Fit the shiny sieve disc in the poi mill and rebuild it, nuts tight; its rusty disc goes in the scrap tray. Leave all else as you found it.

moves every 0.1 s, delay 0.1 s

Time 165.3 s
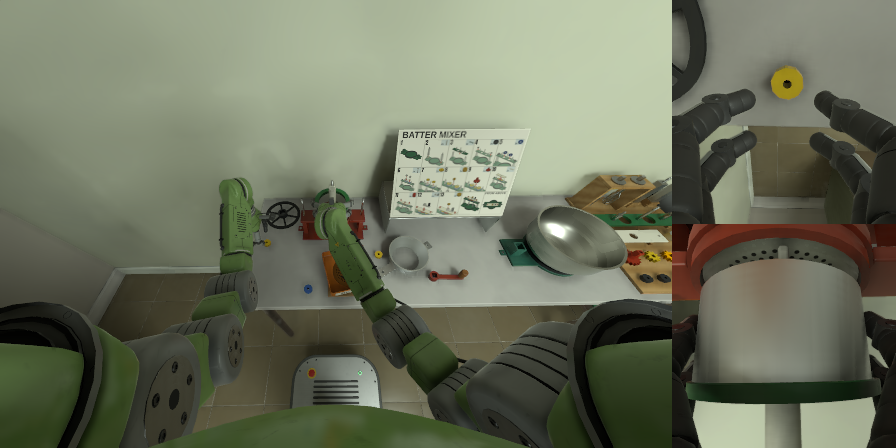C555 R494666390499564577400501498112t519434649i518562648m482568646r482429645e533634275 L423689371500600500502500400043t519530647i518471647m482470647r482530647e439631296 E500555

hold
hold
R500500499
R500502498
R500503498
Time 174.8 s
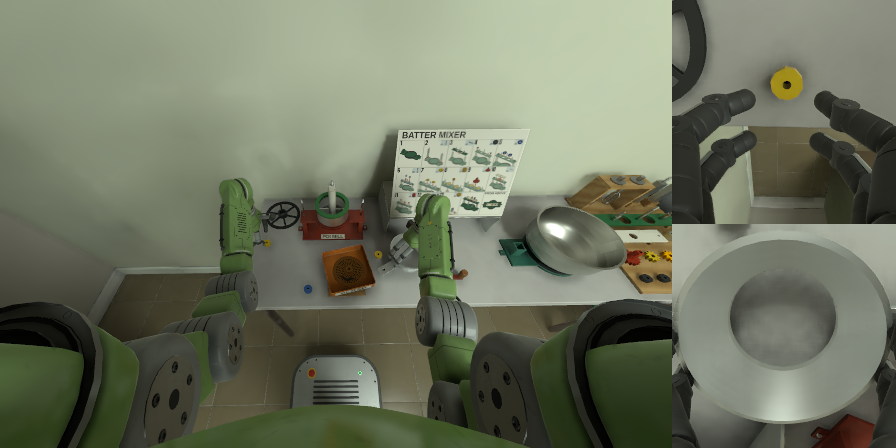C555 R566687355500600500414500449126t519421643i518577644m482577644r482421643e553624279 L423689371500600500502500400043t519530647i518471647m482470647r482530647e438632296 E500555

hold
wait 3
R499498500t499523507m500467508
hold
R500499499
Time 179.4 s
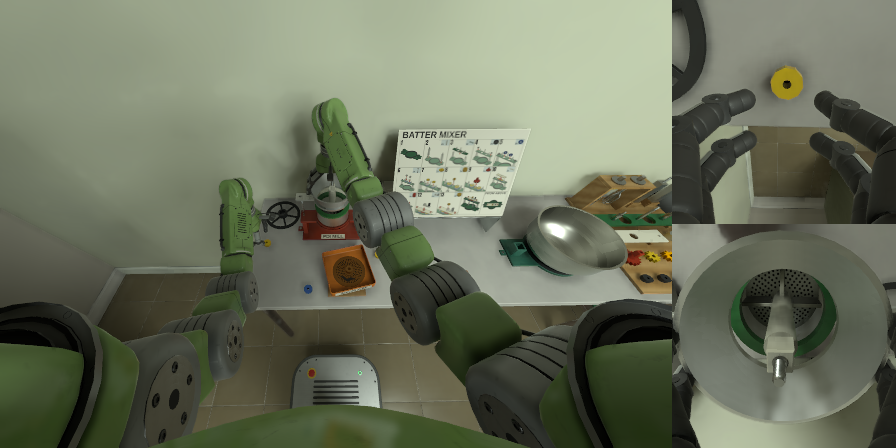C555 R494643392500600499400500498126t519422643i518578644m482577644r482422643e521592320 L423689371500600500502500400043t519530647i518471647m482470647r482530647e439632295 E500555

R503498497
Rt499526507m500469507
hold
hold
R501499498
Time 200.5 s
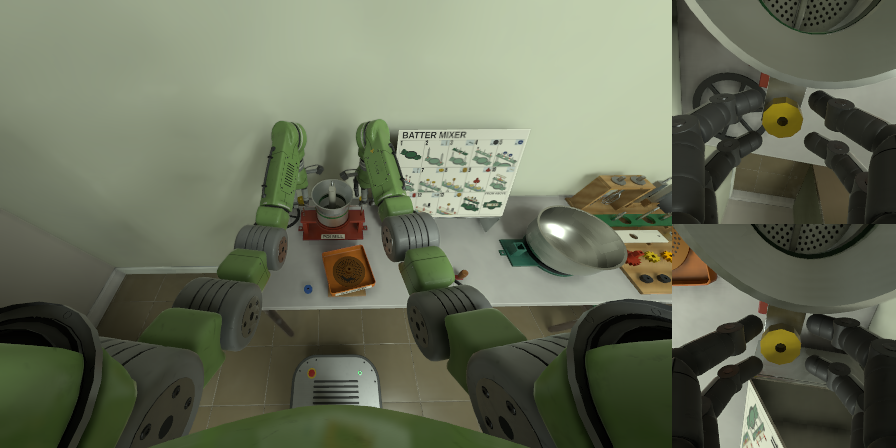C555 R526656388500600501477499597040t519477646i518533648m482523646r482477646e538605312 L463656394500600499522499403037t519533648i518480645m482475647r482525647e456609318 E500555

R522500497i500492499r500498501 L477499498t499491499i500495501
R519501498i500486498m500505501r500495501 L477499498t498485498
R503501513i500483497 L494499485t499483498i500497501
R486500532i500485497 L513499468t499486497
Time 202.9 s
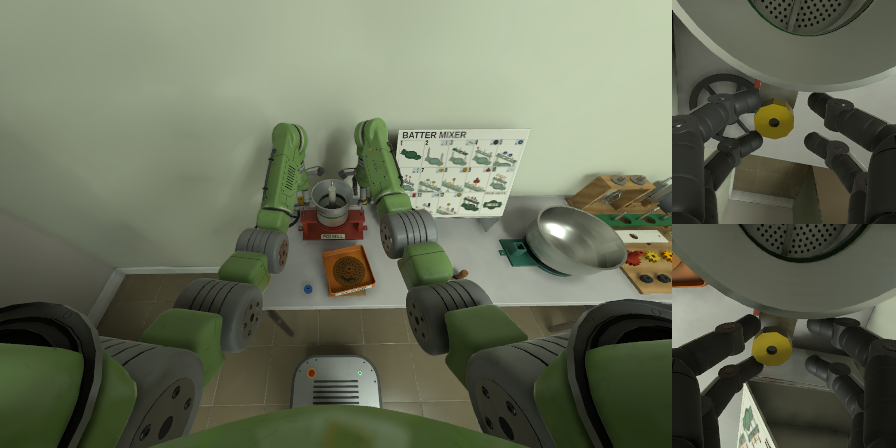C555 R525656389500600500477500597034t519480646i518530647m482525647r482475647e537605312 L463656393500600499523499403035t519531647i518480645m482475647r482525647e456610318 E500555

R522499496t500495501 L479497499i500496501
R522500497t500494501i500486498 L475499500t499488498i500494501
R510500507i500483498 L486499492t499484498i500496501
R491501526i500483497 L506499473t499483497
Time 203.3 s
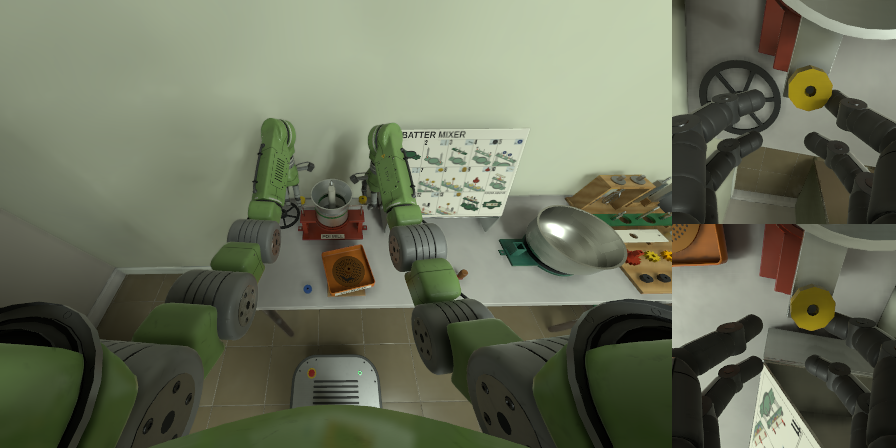C555 R532656390500600500477500597037t519475646i518529647m482525647r482475647e540605314 L456656393500600500522500403036t519528647i518476646m482475647r482525647e452611318 E500555

R480499530i500489498 L519500468t499490498
R480497513i500499500 L520499483t500501500
R479497500i500504501 L522499495t501505501
R477499499t501513498i500506501 L523500496i500511498
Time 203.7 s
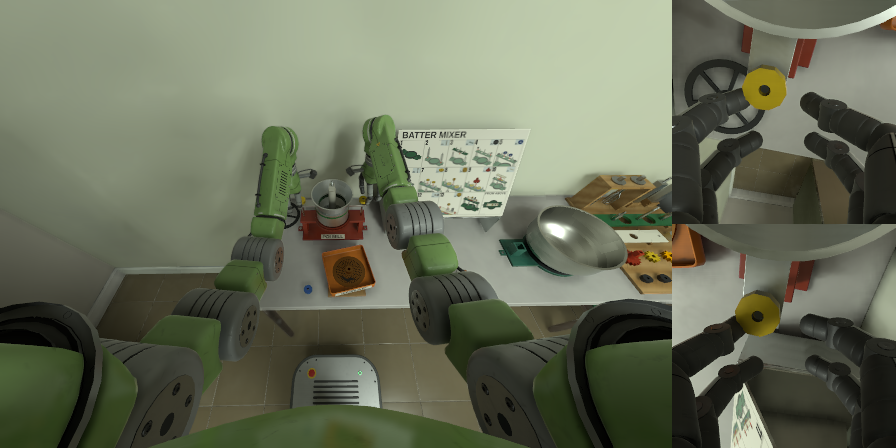C555 R526656397500600499477502597041t518463648i518520646m482525647r482475647e536598321 L462656385499600501523501403041t518521645i518464648m482475647r482525647e456617312 E500555

R486499493t501516498 L513500504t500503501i500515497
R505499476t500517497 L494500523i500517497
R517499468t500511497 L482500530i500512497
R521499481t500501500 L480498515i500502500
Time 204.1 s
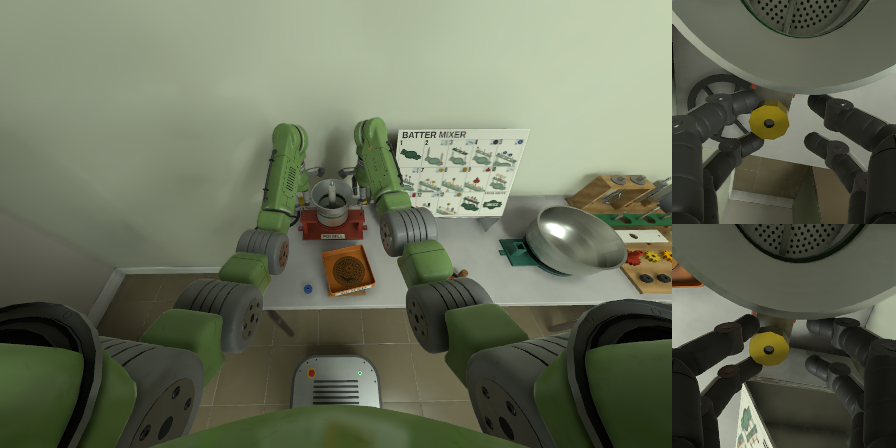C555 R525656389500600500477500597032t519480645i518528647m482525647r482474647e537606313 L464656393500600499523499403035t519530648i518479645m482475647r482525647e456610318 E500555

R520499495t500495501 L479498501i500497501
R522500497i500488498 L475499499t499488498i500495501
R513501503i500483498 L483499495t499484497i500496501
R495501522i500482497 L502500477t500484497
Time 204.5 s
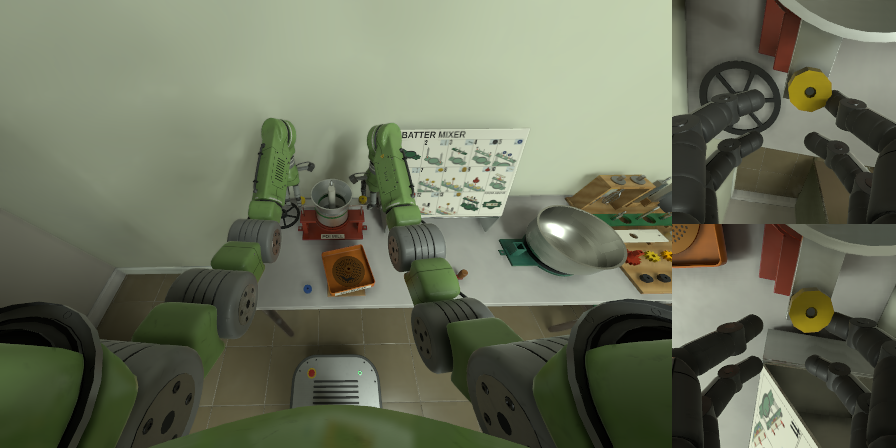C555 R532656389500600500477500597042t519476646i518534648m482525647r482474647e540606313 L456656394500600500522500403039t518531648i518476646m482475647r482525647e452611318 E500555

R482499531i500487498 L517500466t500490497
R480497517i500499500 L521500478t500501500
R480498501i500504501 L521498494t500505501
R476499498t501512499 L523500497i500510498
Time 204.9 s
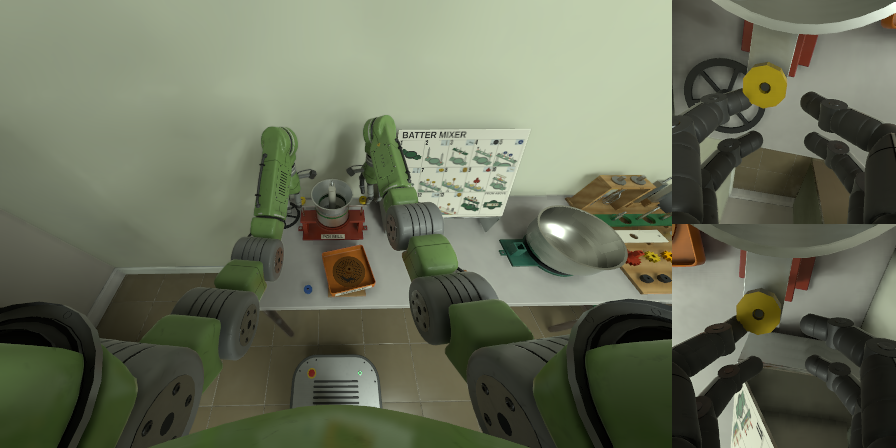C555 R527657397501600499477501597041t518463648i518520646m482525647r482474647e536599321 L462656385499600501523501403042t518521645i518463648m482475647r482525647e455618312 E500555

R482499496t501516498 L517501502i500516497
R501499480t500516497e502515482 L498501519i500518497
R515499467t500513497e510523469 L485499530i500516497
R521500477t500502499r500501500 L480498519i500505499
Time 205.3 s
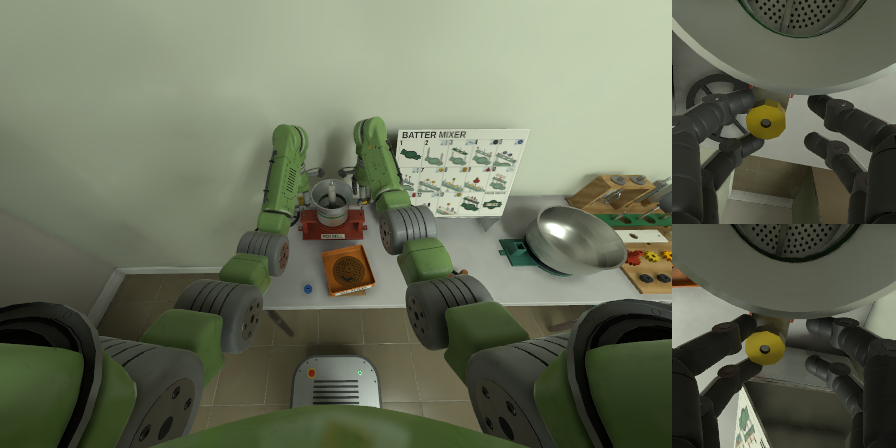C555 R525656389500600500477500597030t519479645i518526647m482525647r482474647e537604313 L464656393500600499523499403034t518529647i518478646m482475647r482525647e456611318 E500555

R520499493t500496501 L480498502i500498501
R523500498i500490498 L476499499t499489499i500495502
R519501501t500496501i500484498 L478499497t498486498i500495501
R501501518i500481497 L496499482t498483497
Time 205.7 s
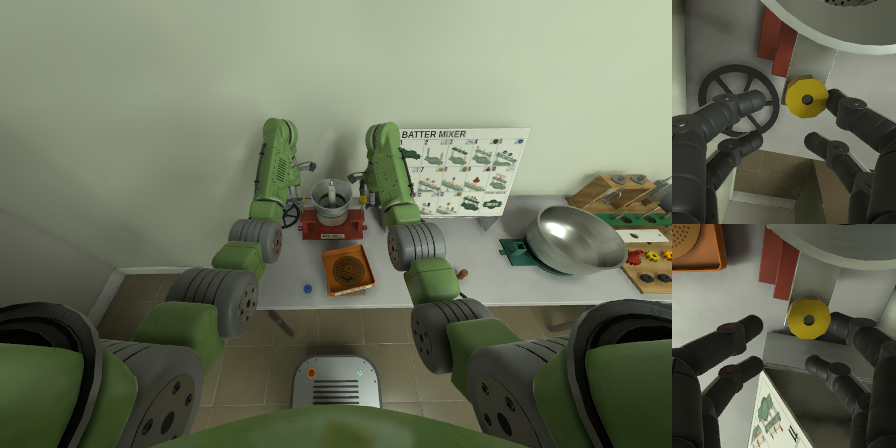C555 R531656389500600500477500597044t519476646i518536648m482525647r482475647e540605313 L457656394500600499523499403044t520537648i518477647m482475647r482525647e452611318 E500555

R482500530i500485497 L515499470t499484497
R478498519i500497499 L520500478t500495499
R481498503i500503501 L518499493t500503501
R477499498t501510499 L522500495t501506501i500507499
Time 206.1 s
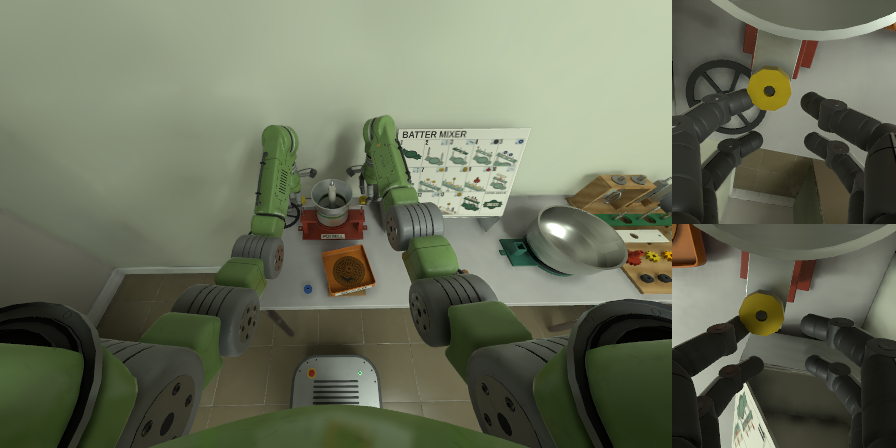C555 R528656397501600499477501597039t516465648i518520645m482525647r482475647e537598321 L461656386499600501524501403035t518519645i518468647m482475647r482525647e455617312 E500555

R478500495t503513498i500504501 L521500498i500511499
R492500480t504517497 L499500515i500514498
R506499468t504519496 L482500528i500511498
R517500478t501506499 L477499519i500505499
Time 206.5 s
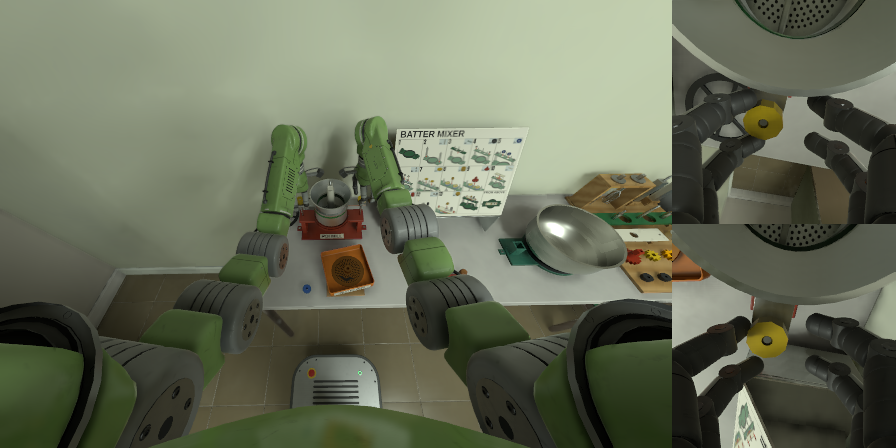C555 R525656390500600500476500597032t519478646i518527647m482525647r482475647e537604314 L463656392500600499523499403033t519527647i518477646m482476646r482525647e456611318 E500555

R517500494t500498501 L484499502i500499500m500499500
R514501499t499495502i500492499 L487500498t498491499i500496501
Ri500487498 Lt497489498
Rt499497500i500484497 Lt497488498
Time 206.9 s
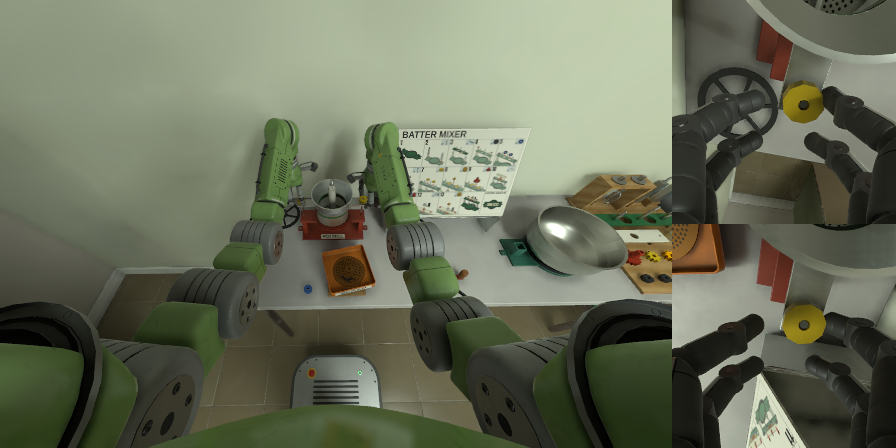C555 R529656389499600500477500597043t519476647i518535648m482525647r482475647e538605313 L460656393501600499523499403041t521533648i518476646m482475647r482525647e452611318 E500555

R497499497i500484497 L490500498t497486497
Rt500499500i500483497 Lt497485497
Ri500482496 Lt497484497
R499499496i500481496 L488500500t496483496
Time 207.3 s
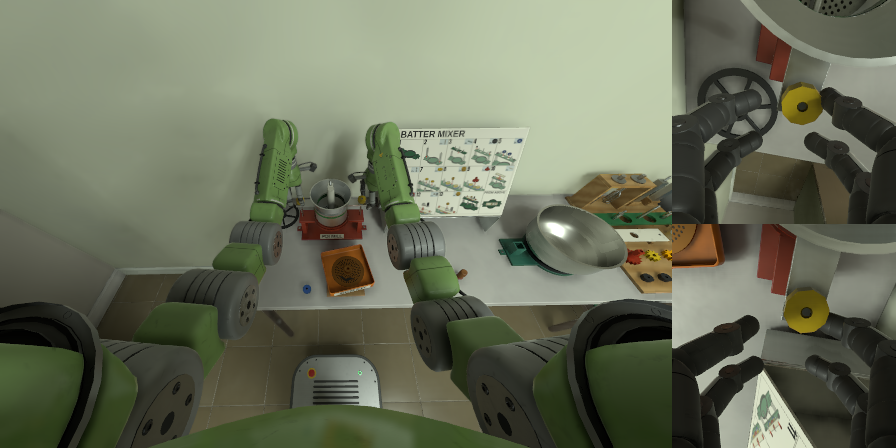C555 R529656389500600500478500597042t518474647i518533648m482525647r482475647e538605313 L460656393501600499523499403040t521532648i518475647m482475647r482525647e453611317 E500555

R505499494i500480495 L481499501t496482496
R507500498i500478495 L477499499t496481496
R494500515i500476494 L488500484t496479495
R479499528 L501500474t496477494
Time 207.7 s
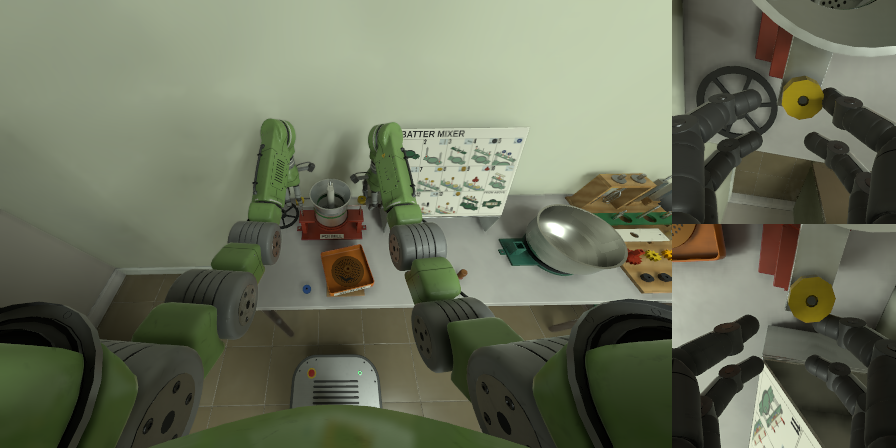C555 R530657392500600500478500597024t518474647i518514644m482525647r482475647e537604316 L456656391500600500523500403031t517522646i518475647m482475647r482525647e451614316 E500555

R479498512i500496498 L509501488t498488495
R483496490i500509503 L506501507t501506502
R491498486t501504499i500509503 L503499507t502513504
Ri500507502 Lt503510503
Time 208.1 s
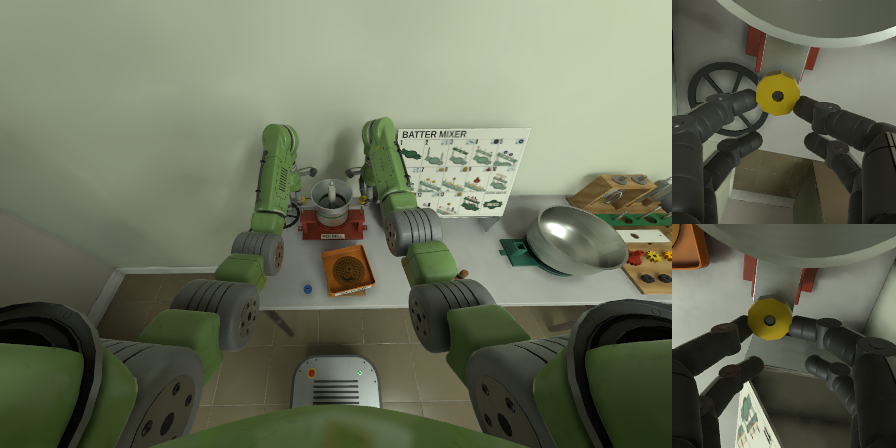C555 R527656393501600500477500597029t518474647i518518645m482525647r482475647e538603317 L460656389500600500522500403030t516521645i518474647m482475647r482525647e454615315 E500555

Ri500504501 L502501498t503507502
Ri500503501 Lt501504501
R501499498i500504501 Lt501500500
Lt500498499
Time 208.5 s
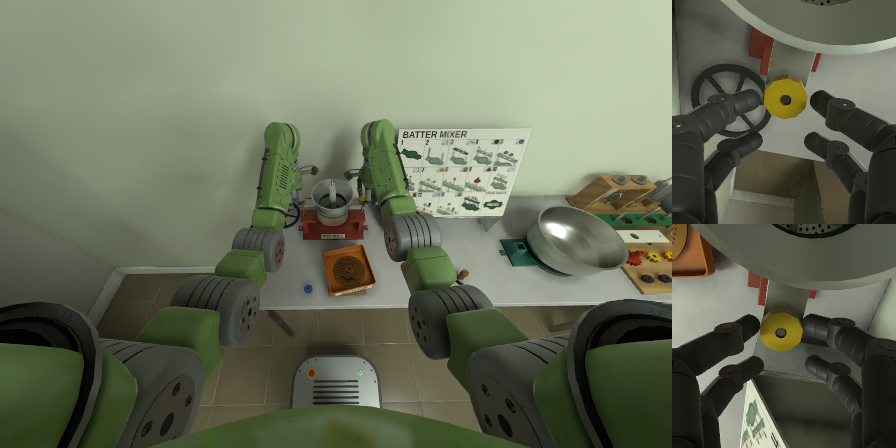C555 R526657393500600500477500597031t519475647i518522646m482525647r482475647e537603316 L461656389500600500522500403036t519527647i518475647m482475647r482525647e455615315 E500555

Ri500503501
hold
hold
R500499498
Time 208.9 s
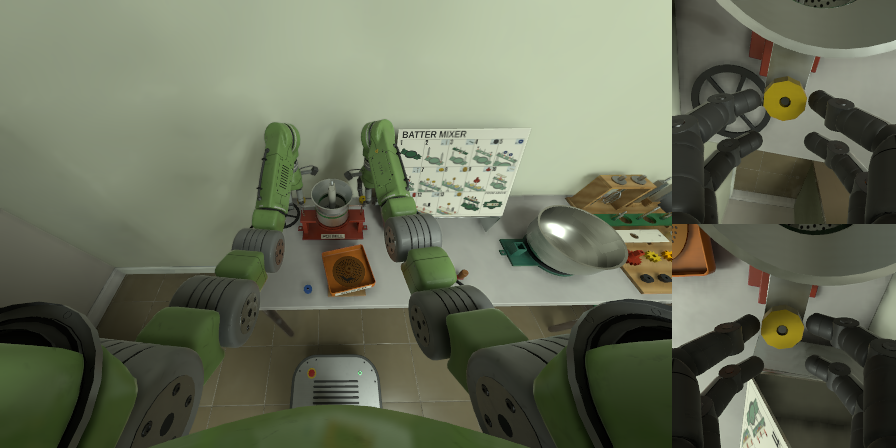C555 R526656393500600500477500597034t519475647i518525647m482525647r482475647e537603316 L461656389500600500523500403034t519525646i518475647m482475647r482525647e455615315 E500555

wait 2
R506499490 L495499505
R512499483 L490499511
R517500486 L486498510
R516501494i500490498 L486498503t499493499
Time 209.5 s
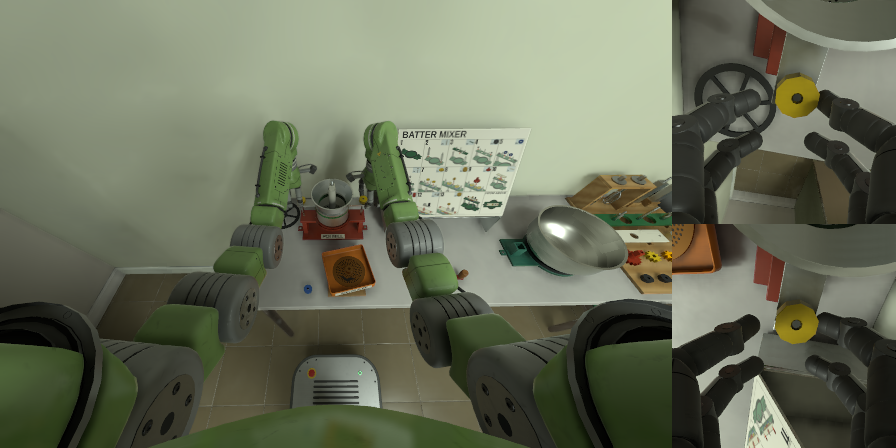C555 R530656389500600500477500597045t519475647i518536648m482525647r482475647e540606312 L459657392500600499522499403042t519533647i518475647m482475647r482525647e453611318 E500555

R501501514i500485497 L499498486t499490499
R484501530i500484497 L515498471t499489498
R479498521i500494499 L521500477t500496499
R481497504i500501500e490489506 L518499492t500501500
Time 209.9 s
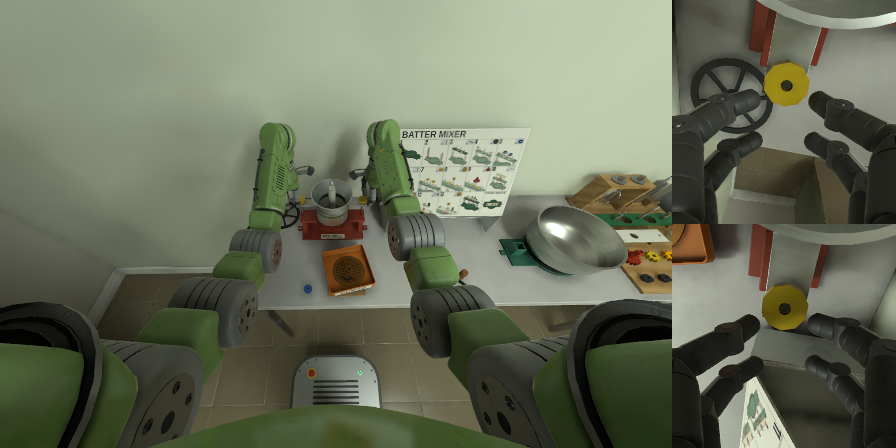C555 R528657396500600499477501597037t518470647i518522646m482525647r482475647e538600320 L460656386499600501523501403037t518523646i518470647m482475647r482525647e454618312 E500555

R478498498i500503501e490494502 L520499496i500507499
R477499497t502511498 L519499497i500512498
R491499482t502515498i500502501 L499500513i500514497
R505498469t503518497 L483500526i500512497
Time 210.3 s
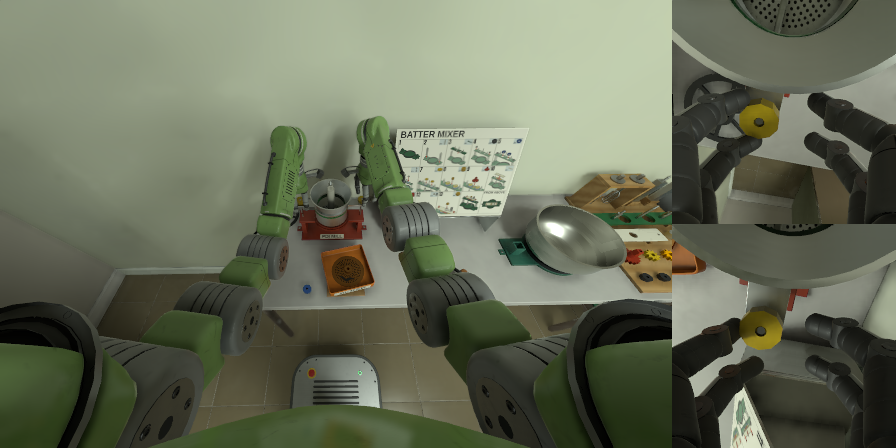C555 R522656394500600500476500597036t518473647i518524647m482525647r482475647e534601318 L465656388499600500523500403035t518525646i518474647m482476646r482525647e456615315 E500555

R512500484t501507498i500501500 L483499513
R508500506500500500500t500498500 L493499491501499499500i500499501
R506500511500493500500t500495501i500496499 L497499487501493500500i500496501
R502499505500485500500 L500499492500486500500t500497499
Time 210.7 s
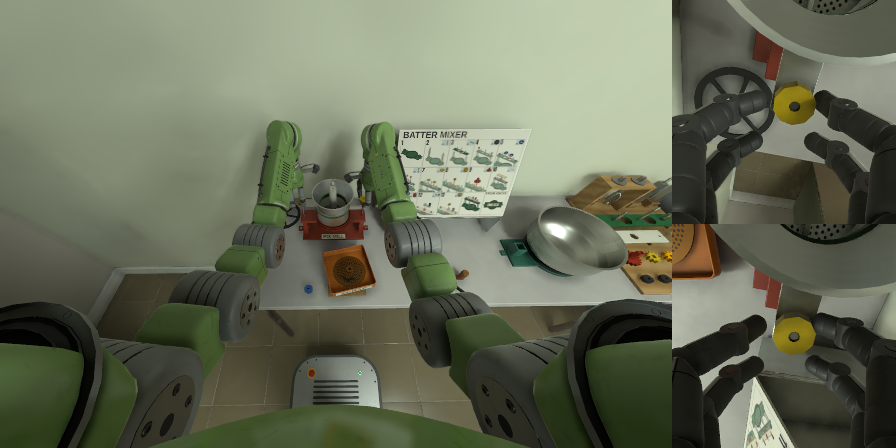C555 R527657393500600500472500596033t518477646i518526647m482525647r482475647e538603316 L461656389500600500527500404032t518526647i518478646m482475646r482525647e455615315 E500555

R500499501500482500500 L501499495500482501500t500499500i500497501
R498499500500483500500 L501499495500483500500
R498498500500490500500 L500499496500490500500
hold
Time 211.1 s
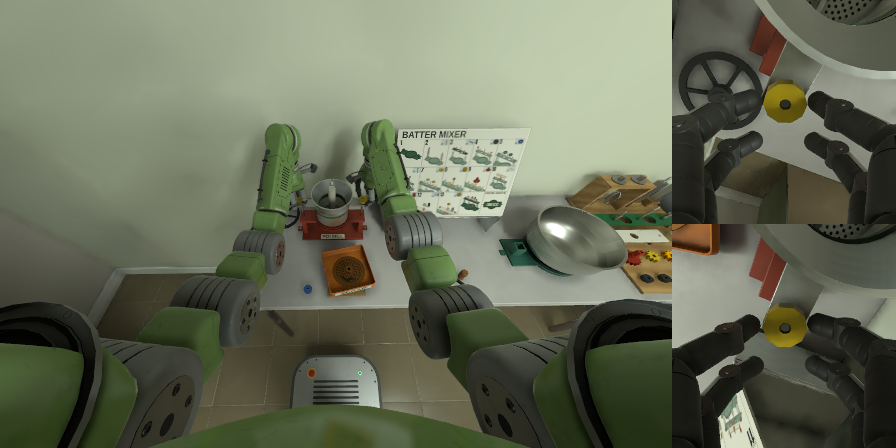C555 R526657394500600500451500587034t519475646i518525647m482525647r482475647e537601317 L462656388500600500548500412034t518525647i518475647m482475646r482525647e455616314 E500555

hold
L501499498500500500500
hold
R501499498500499500500
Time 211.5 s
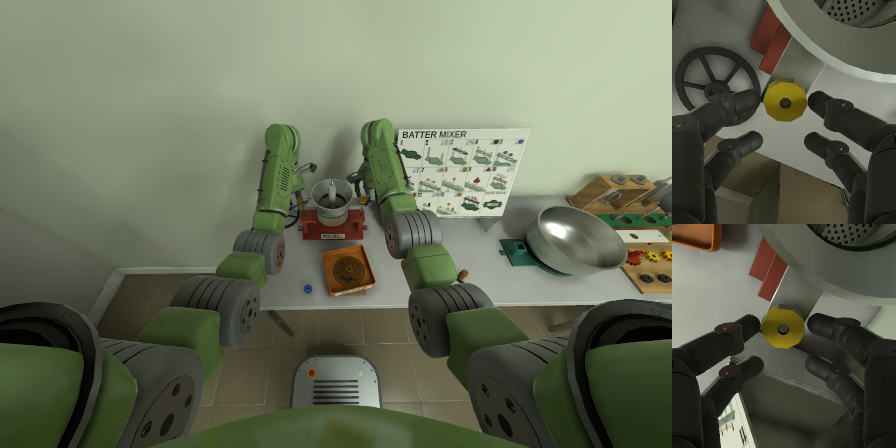C555 R526657394500600500451500587034t519475646i518525647m482525647r482475647e537601317 L462657388500600500548500412034t518525647i518475647m482475646r482525647e455616314 E500555

R501499499500495500500 L500498498500499500500
R500500500501492500500 L501498498500498500500
R500500499501494500500
R500499498 L500499498
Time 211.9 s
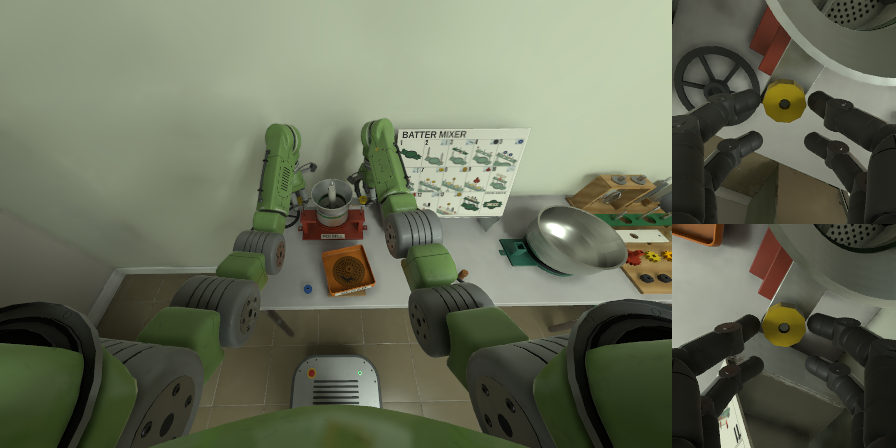C555 R526657394500600500445500583034t519475646i518525647m482525647r482475647e537601317 L462656388500600500550500413034t518525647i518475647m482475646r482525647e455616314 E500555

hold
Rt500502500i500497500m500497500r500503500 Lt500497500i500503500m500502500r500497500
Rt500508500i500492500m500492500r500509500 Lt500492500i500509500m500508500r500491500
Rt500503499i500495499m500496499r500505499 Lt500497499i500505499m500504499r500495499
Rt500514495i500479492m500480492r500521492 Lt500486495i500521492m500520493r500479492
